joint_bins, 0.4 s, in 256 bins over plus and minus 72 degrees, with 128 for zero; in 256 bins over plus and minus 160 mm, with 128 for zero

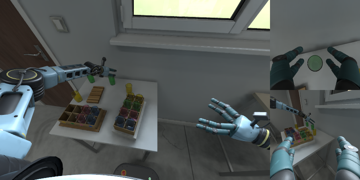R joints -25 18 40 135 -78 80 -144, 371 -247 264, 57 79 -22, 81 -58 -2, 112, tips 19 -66 131, 19 66 131, -19 66 131, -19 -66 131. L joints 88 43 -117 62 -86 15 -79, 726 312 128, 74 -18 -65, -23 -97 0, 61, tips 19 39 131, 19 -38 131, -19 -38 131, -19 39 131. Torso joints 751. Base. Camera 130 13 628, 65 11 -75, 16 -99 0

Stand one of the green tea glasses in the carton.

128 128 128 128 128 128 128 255 128 128 128 128 128 128 128 128 128 128 128 128 121 125 131 122 132 124 122 124 128 123 128 128 133 128 128 133 128 128 124 128 128 128 128 128
